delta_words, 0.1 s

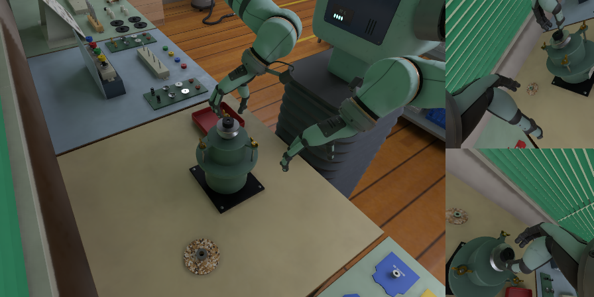R 24 412 514, 0 100 0, -98 0 -18, 37, tips 13 14 104, 20 64 105, 5 64 105. L 178 409 357, 0 100 0, 97 0 22, 81, tips 13 10 103, 20 -89 104, 5 -89 105. Base. Camera 686, 1 73 69, 100 -2 0

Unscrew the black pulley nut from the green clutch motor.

R down 5 tipaway 0 open 1t500499500i500500500m500500500 L right 0i500500500m500500500 B500500500
